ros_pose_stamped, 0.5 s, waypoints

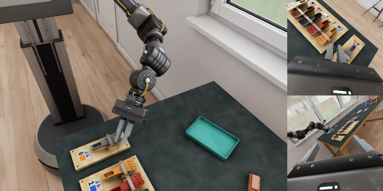R 428 -245 1002, 55 83 -7, 79 -55 -27, 110. L 650 204 889, 51 -56 -66, -75 -66 -2, 13. Camera 1048 120 1480, -66 27 -70, 37 93 1
right_pose: {position: {x: 0.4277, y: -0.2448, z: 1.0017}, orientation: {x: -0.686, y: -0.255, z: -0.552, w: 0.400}}
right_gripper: {position: 0.1100}
left_pose: {position: {x: 0.6499, y: 0.2045, z: 0.8889}, orientation: {x: 0.828, y: -0.378, z: 0.381, w: 0.163}}
left_gripper: {position: 0.0133}

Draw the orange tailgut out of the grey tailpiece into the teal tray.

right_pose: {position: {x: 0.4276, y: -0.2446, z: 1.0018}, orientation: {x: -0.686, y: -0.255, z: -0.552, w: 0.400}}
left_pose: {position: {x: 0.6707, y: 0.3302, z: 0.8909}, orientation: {x: 0.880, y: -0.205, z: 0.419, w: 0.088}}
left_gripper: {position: 0.0117}
